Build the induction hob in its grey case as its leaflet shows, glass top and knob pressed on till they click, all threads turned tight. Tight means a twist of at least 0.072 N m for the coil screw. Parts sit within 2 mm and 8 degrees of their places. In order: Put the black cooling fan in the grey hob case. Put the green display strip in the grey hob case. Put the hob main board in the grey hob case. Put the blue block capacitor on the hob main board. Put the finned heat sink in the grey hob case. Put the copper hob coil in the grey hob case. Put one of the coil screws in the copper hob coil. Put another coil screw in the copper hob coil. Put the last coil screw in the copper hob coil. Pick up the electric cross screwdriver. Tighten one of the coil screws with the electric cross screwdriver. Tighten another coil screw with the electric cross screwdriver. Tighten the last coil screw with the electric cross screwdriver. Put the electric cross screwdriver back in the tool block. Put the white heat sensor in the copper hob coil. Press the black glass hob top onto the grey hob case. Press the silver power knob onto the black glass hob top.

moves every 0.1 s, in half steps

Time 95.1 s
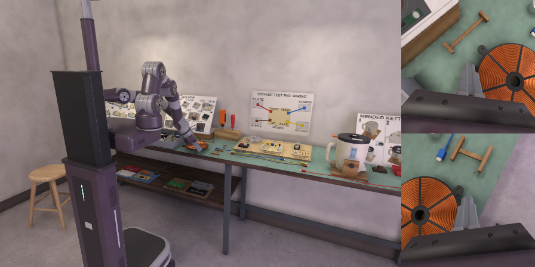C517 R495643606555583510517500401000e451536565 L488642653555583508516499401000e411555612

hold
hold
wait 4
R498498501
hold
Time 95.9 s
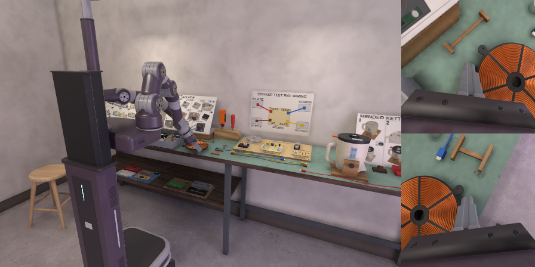C517 R495643607555583510517501401000e451536566 L488642653556583508516499401000e411556612

hold
hold
R498496505 L498498492
R496496518 L500498478501500502500
R494496523500498500500 L501496472
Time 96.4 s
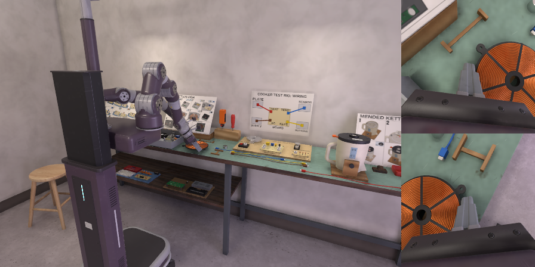C517 R495643608555583510517500401000e451537567 L488643651555583509516500401000e412555611

R495496521 L503496476
R496494522 L501502475
hold
R498494522
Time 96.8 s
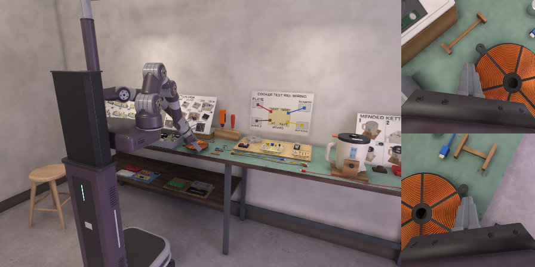C517 R494643609555583507517498401000e451537568 L489641651555582512518503402000e412552610

hold
hold
hold
R498478522 L498490474
R498458522 L498472474
